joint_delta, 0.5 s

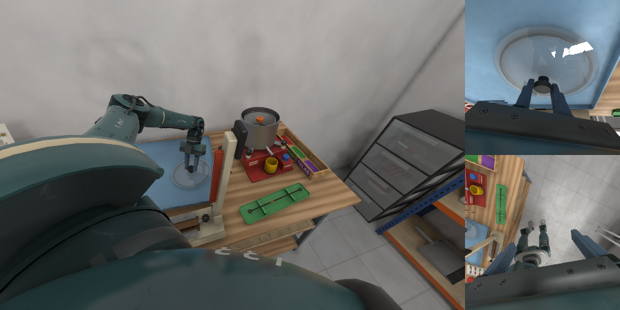R joints 157 34 -121 89 -38 105 -134, 370 -193 1387, 0 0 -100, 0 -100 0, 110. L joints 79 62 -119 57 -66 85 9, 353 519 878, -47 -17 -87, 35 -94 0, 33. Torso joints 486. Base. Head 39 43. Camera 93 53 1420, 57 47 -68, 63 -77 0

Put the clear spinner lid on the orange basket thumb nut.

R501501500501500500500500 L514508501511494512505467 B500500500 E500500
